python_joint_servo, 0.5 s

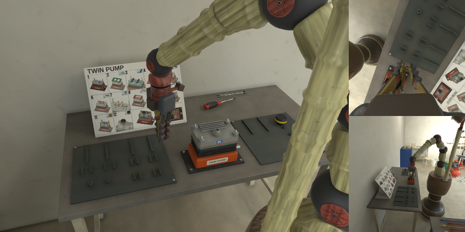R joints -38 8 32 90 0 50 -85, 470 347 961, 0 1 -100, 84 55 1, 12. Torso joints 175. Base. Camera -275 417 1582, 80 -12 -59, -15 -99 0
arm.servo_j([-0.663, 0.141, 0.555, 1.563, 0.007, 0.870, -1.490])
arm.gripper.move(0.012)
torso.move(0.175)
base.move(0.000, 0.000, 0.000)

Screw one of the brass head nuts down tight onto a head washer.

arm.servo_j([-0.479, 0.047, 0.541, 1.632, 0.003, 0.910, -2.472])
arm.gripper.move(0.009)
